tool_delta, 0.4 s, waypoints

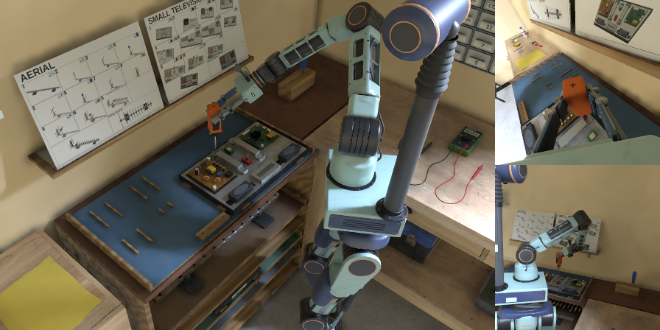R -102 1067 1431, -78 56 -28, -35 -1 94, 41. Base. Camera 1299, 1 68 74, 100 -1 0

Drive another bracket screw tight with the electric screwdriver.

R509499490504499497489
